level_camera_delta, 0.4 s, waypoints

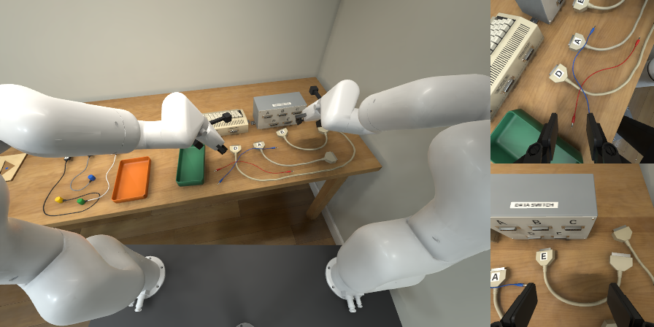R 273 570 655, -10 85 52, 98 0 19, 89. L -103 573 510, 32 91 27, 63 1 -78, 40. Camera 718, 0 80 59, 100 0 0

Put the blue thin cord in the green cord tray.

R504497499500500500500 L577558550503485502500
